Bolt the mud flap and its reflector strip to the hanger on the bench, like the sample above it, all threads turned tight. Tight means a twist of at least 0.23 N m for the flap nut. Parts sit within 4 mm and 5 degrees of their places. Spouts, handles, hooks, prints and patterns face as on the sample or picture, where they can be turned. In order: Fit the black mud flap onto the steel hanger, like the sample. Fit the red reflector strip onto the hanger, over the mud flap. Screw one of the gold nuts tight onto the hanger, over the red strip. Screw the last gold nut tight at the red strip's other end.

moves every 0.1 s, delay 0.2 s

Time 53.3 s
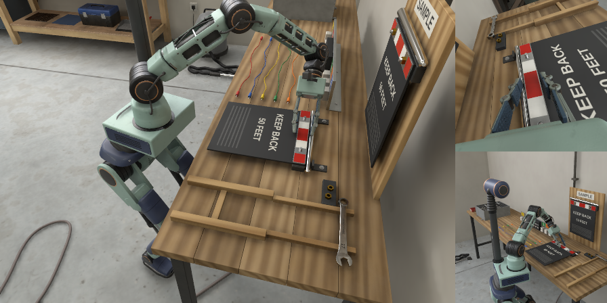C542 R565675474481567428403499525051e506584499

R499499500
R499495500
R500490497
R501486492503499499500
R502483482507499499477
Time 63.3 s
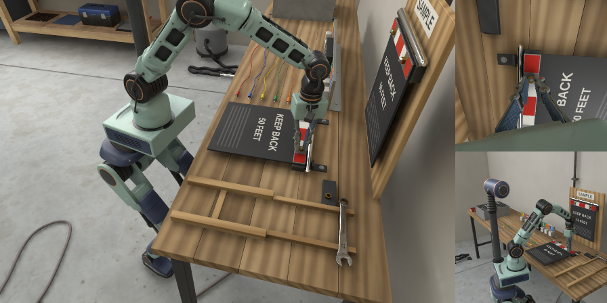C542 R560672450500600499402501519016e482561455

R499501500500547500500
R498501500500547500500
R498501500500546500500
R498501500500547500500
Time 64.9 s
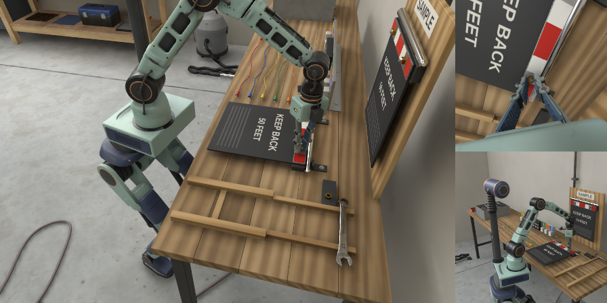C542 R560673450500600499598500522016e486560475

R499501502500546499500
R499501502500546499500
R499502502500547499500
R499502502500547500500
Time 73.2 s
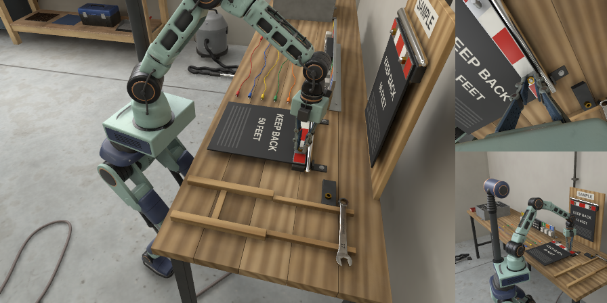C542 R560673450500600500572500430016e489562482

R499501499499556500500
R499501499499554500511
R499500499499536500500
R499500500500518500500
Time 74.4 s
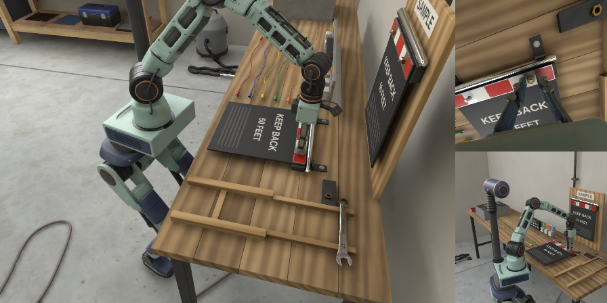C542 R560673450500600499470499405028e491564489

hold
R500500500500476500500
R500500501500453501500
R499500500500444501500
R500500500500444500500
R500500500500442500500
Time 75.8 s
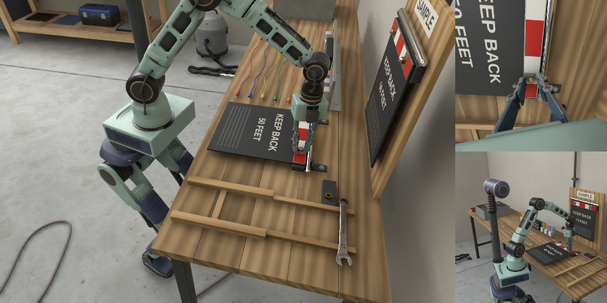C542 R559673450500600499596500529028e486560473

R500500500501443501500
R500500500501444501500
R500501500500443501500
R500500500500443500500
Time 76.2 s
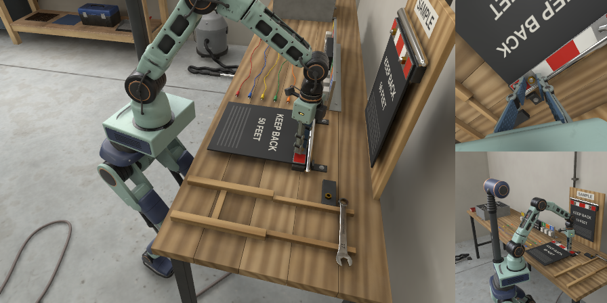C542 R559673450500600499532501595028e485560467

R500500500500444500500
R500500500500443501500
R500500501500444501500
R500500500500443501500
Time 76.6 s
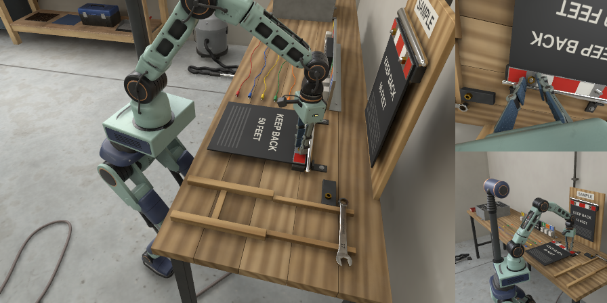C542 R559673450500600499459501591028e483560461

R500500500500442501500
R500500500500444501500
R500500500501444501500
R500500500501443501500
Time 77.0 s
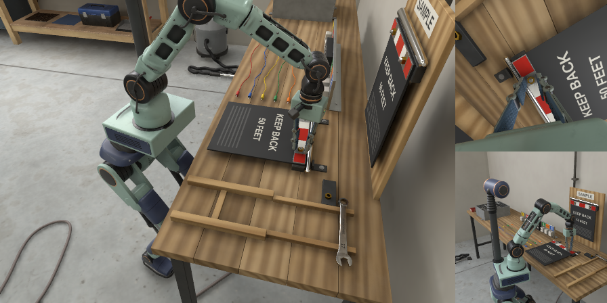C542 R560673450500600499402500519028e482561455

R500500500500443500500
R500500500500444500500
R500500500500443501500
R501501500500444501500
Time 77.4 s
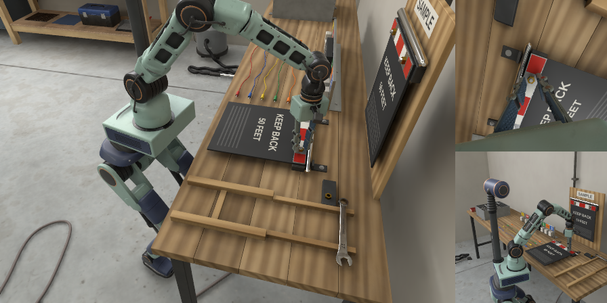C542 R559673450500600499415500447028e481563448

R500501500500446501482
R500500499500465500500
R500500500500483500500
R500500501500494500500
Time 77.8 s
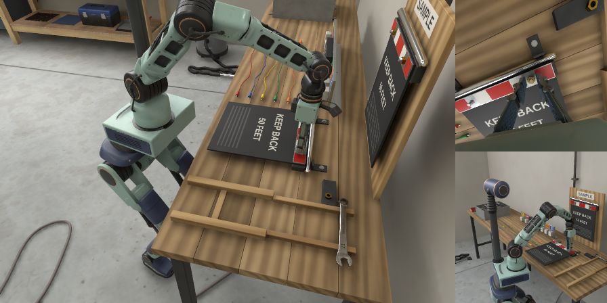C542 R560673450500600499479499402024e480566443

hold
hold
hold
hold
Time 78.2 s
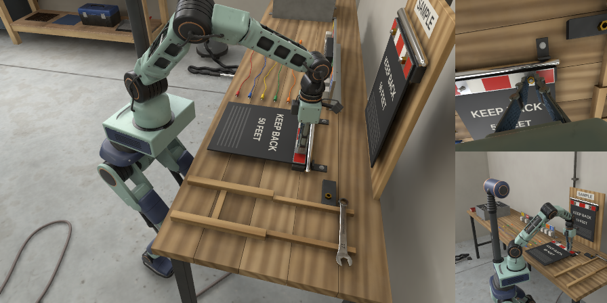C542 R560673450500600499487499401016e480566442

R500500500500524500500
R500500500500548500500
R500500500500556499500
R500500500500557499500
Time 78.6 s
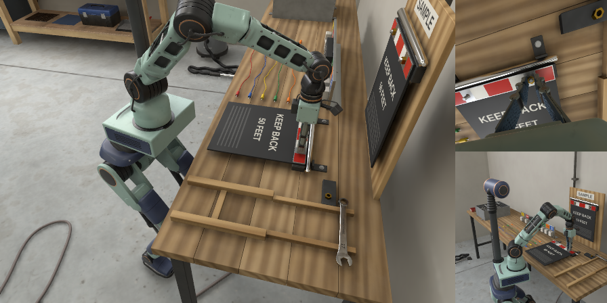C542 R560673450500600499455499411016e481565445

R500500500500557499500
R500500500500556499500
R500500500500557499500
R500500500499557499500
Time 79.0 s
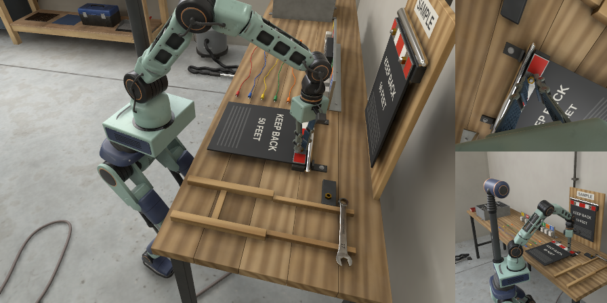C542 R560673450500600500403500475016e482562452

R500500500499557499500
R500500500499557499500
R500500500500557499500
R500500500500556499500
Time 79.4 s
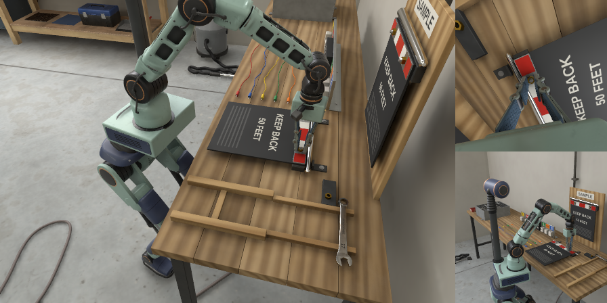C542 R560673450500600499418500558016e483561458

R500500500499556499500
R500500500499557499500
R500500500500557499500
R500500500500557499500
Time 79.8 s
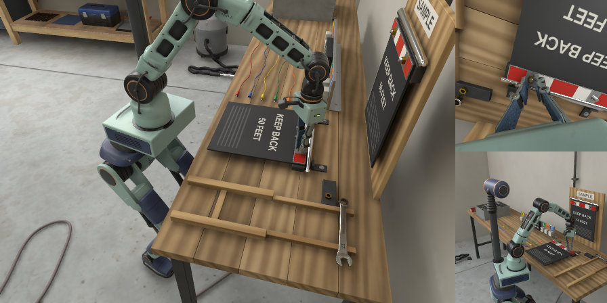C542 R560673450500600499500501600016e484560464

R500500500500556500500
R500500500500556500500
R500500500499557499500
R500500500499557499500
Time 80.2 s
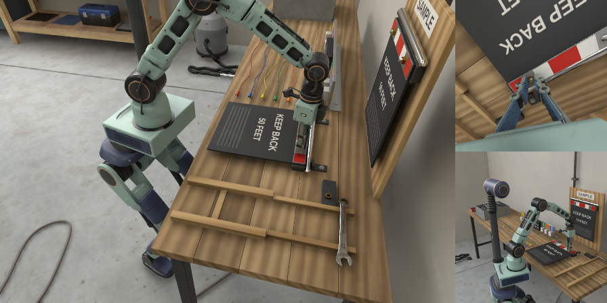C542 R560673450500600500568500573016e486560470

R500500500500557499500
R500500500500557499500
R500500500500556499500
R499500500499556499500
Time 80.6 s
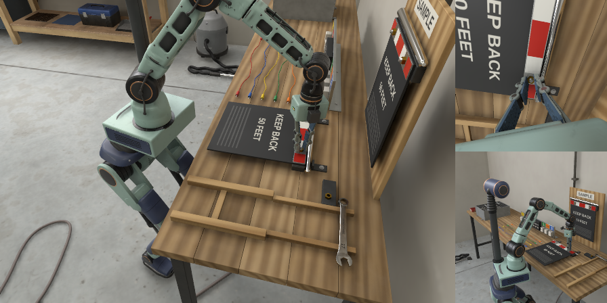C542 R560673450500600500600500496016e487560476

R499500500499556499500
R499500500500557500500
R499500500500556500500
R499500500499557500500
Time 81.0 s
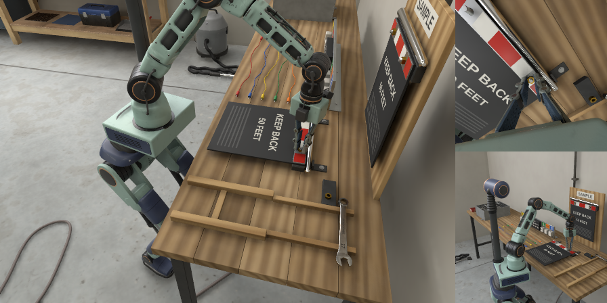C542 R560673450500600500564500423016e489562482

R499500500499557500500
R499500500499553500511
R499500500499535500500
R500500500499517500500
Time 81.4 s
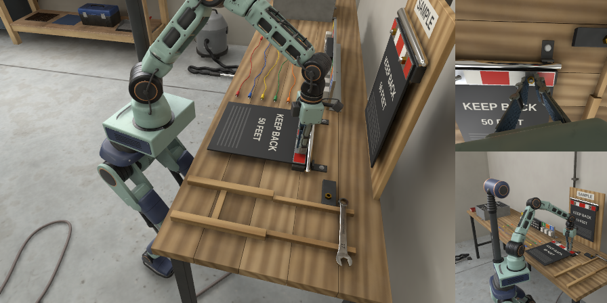C542 R560673450500600500485500401017e491564488

R500500500500506500500
hold
hold
hold
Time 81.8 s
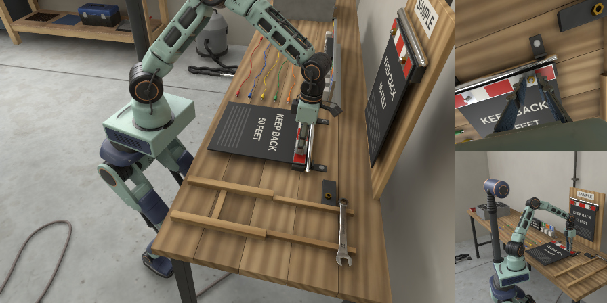C542 R559673450500600499470499405028e491564489

hold
R501501500500476500500
R501501500500452500500
R500500499500443500500
R500499500500443500500
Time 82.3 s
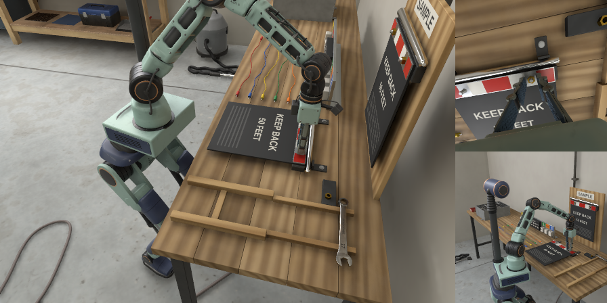C542 R560674450500600499504499400028e491563487

R500499500500443501500
R500500500500443501500
R500500500500443500500
R500500500500444500500
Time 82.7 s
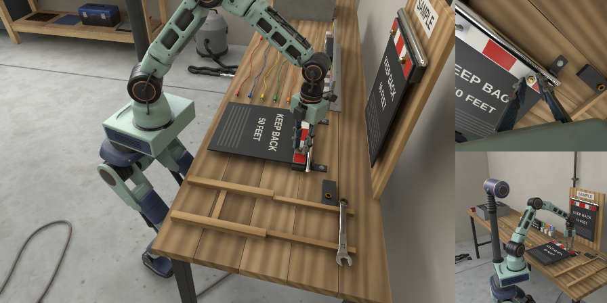C542 R560673450500600499584499446028e489561480

R500500500500444501500
R500500500500443501500
R500500500501443501500
R500500500501443501500
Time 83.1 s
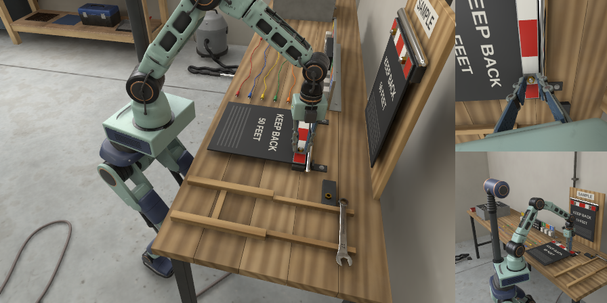C542 R560673450500600499596500528028e487560474

R500500499500443501500
R500499500500444500500
R500500500500443501500
R500500500500444501500
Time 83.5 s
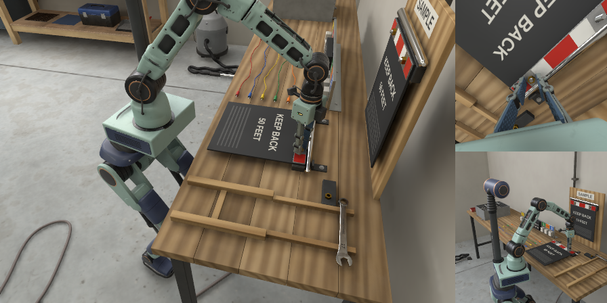C542 R560673450500600499551501586028e485560468

R500501500500443501500
R500500500500444501500
R500500500501443501500
R500500500501443501500
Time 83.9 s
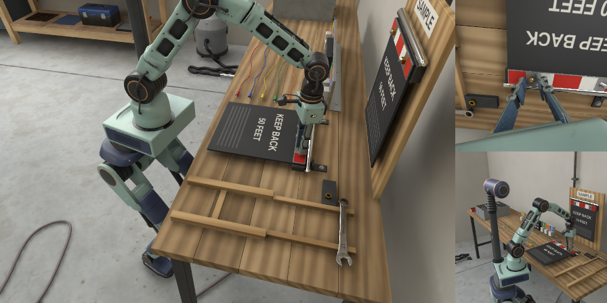C542 R560673450500600499459501591028e484560463

R500500500500443500500
R500500501500443500500
R500500500500444501500
R500500500500444501500
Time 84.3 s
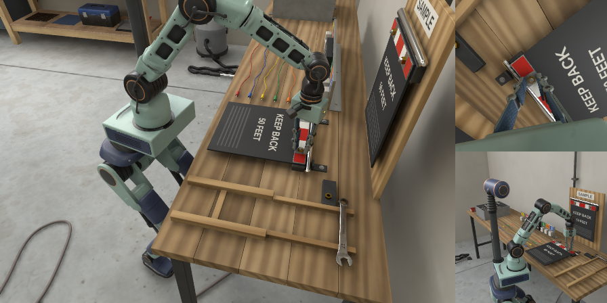C542 R560673450500600499404500529028e482561456

R500500500500444501500
R500500500500443501500
R500501500500443501500
R500500500501444501500
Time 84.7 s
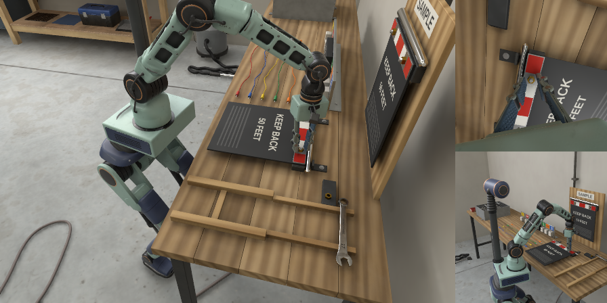C542 R560673450500600499415499447028e481563450

R500500500501443501500
R500500499500446500482
R500500500500464500500
R500500500500484500500
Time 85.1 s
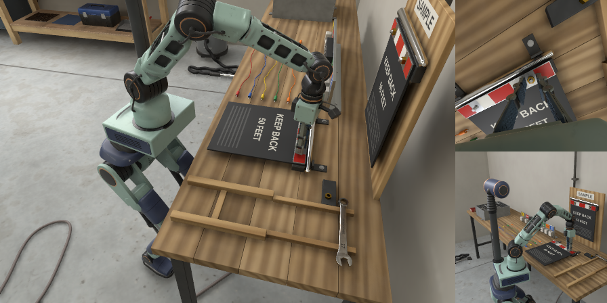C542 R560673450500600499472499404026e480566443

R500500500500495500500
hold
hold
R500500500500523500500
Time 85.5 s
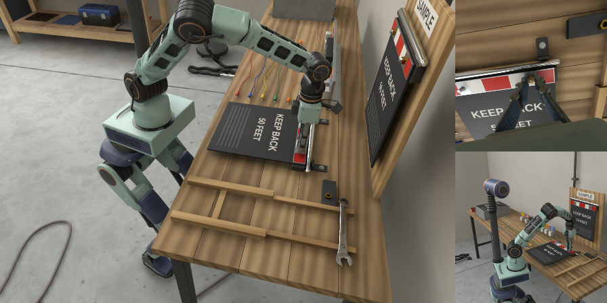C542 R560673450500600499487499401017e480566442

R500500500500547499500
R500500500500556499500
R500500500500556499500
R500500500500556499500
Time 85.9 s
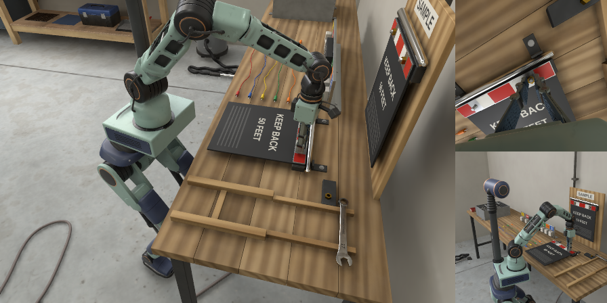C542 R560673450500600499429500430016e481564446

R500500500500556499500
R500500500499556499500
R500500500499556500500
R500500500500556499500
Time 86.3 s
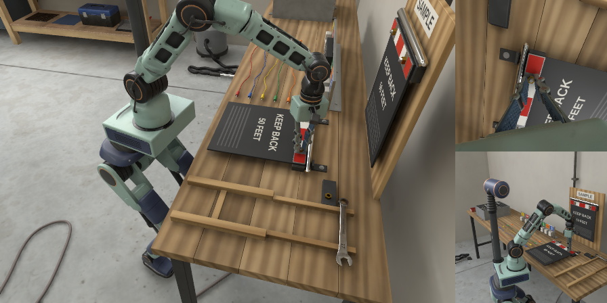C542 R560673450500600499400500496016e482562453

R500500500500555499500
R500500500500557499500
R500500500499556500500
R500500500499555500500
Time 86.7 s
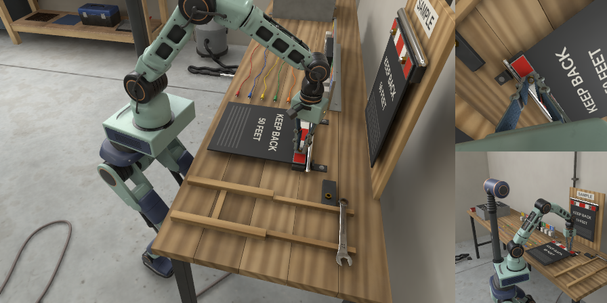C542 R560673450500600500431500573016e483561459

R500500500499555499500
R500500500500555499500
R500500500500556499500
R500501500500556499500
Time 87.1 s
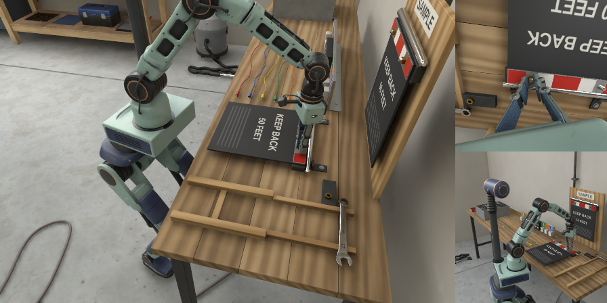C542 R560673450500600500518500598016e485560465

R500501500499556499500
R500501500499555500500
R500501500500556500500
R500501500500556499500
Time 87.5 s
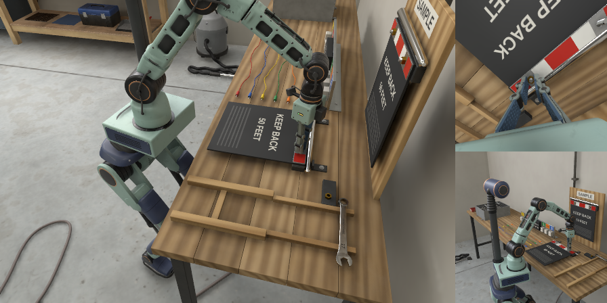C542 R560674450500600499580501560016e486560471

R500501500500557499500
R500501500500556499500
R500501500499556499500
R500501500499556500500
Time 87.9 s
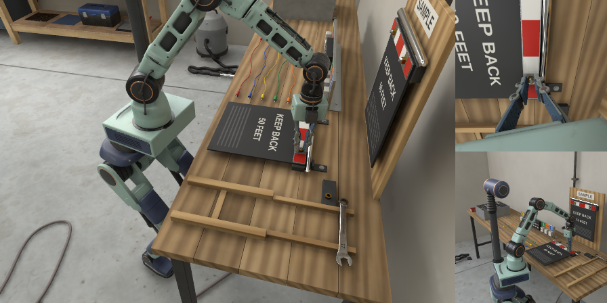C542 R560674450500600500595500470016e488561477

R500501500500555500500
R500501500500556499500
R500501500499557499500
R500501500499557500500
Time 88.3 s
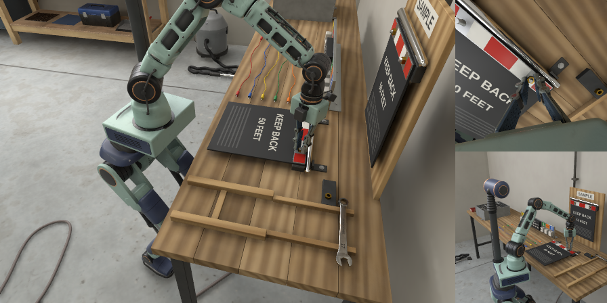C542 R560674450500600500551500414016e490562483

R500501500499554500500
R500501500499544500500
R500500500500498500500
hold
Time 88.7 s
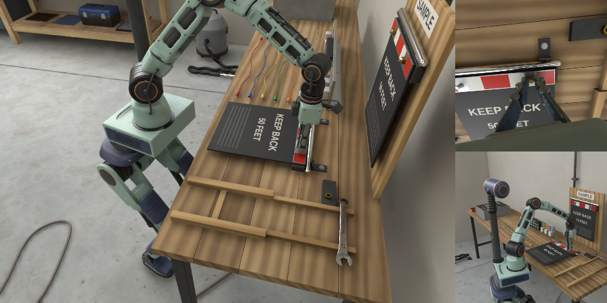C542 R560674450500600499478499402018e491564489

hold
hold
hold
R500500500500502500500
